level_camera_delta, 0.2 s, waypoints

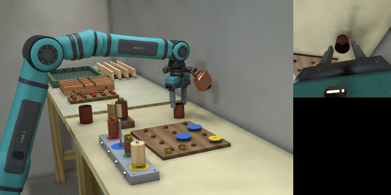R 110 455 1719, 0 100 0, 71 0 71, 58. Camera 517, -1 24 97, 100 5 0

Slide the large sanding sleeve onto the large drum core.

R501513500500500500500
